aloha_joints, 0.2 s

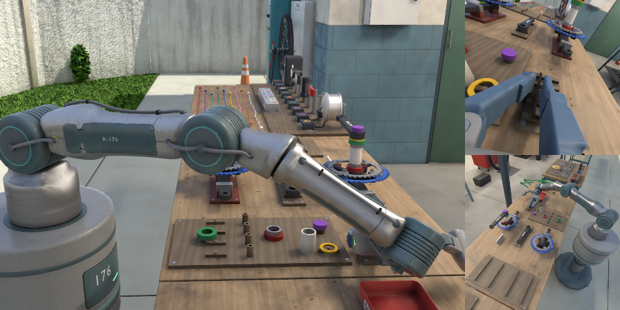R joints 6 78 40 58 97 54, 716 133 23, -27 87 -40, 95 30 0, 14. Torso joints 159. Base. Camera 680 -838 513, -24 92 -32, 97 26 0
[0.111, 1.364, 0.701, 1.009, 1.700, 0.943, 0.16, 0.159, 0.000, 0.000, 0.000]

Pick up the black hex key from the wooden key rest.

[0.111, 1.369, 0.707, 1.007, 1.694, 0.935, 0.16, 0.159, 0.000, 0.000, 0.000]
